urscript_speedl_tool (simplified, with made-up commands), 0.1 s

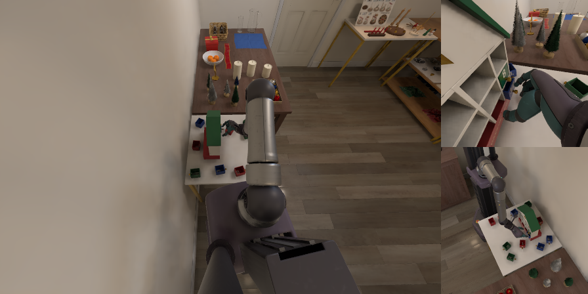R 21 839 614, -64 77 -1, -2 0 100, 44, tips 15 6 124, 15 87 125, 6 43 74, -10 40 63, -22 40 58. Base. Camera 935, 0 87 50, 100 0 0

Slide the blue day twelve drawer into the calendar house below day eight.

speedl(in_tool([0.019, -0.002, 0.016, 0.00, 0.00, 0.00]), a=5)
rq_move(139)
set_thumb([0.000, 0.000, 0.000])
set_index([0.000, 0.000, 0.000])
set_middle([0.000, 0.000, 0.000])
set_ring([0.000, 0.000, 0.000])
set_little([0.000, 0.000, 0.000])
set_base([0.000, 0.000, 0.00])
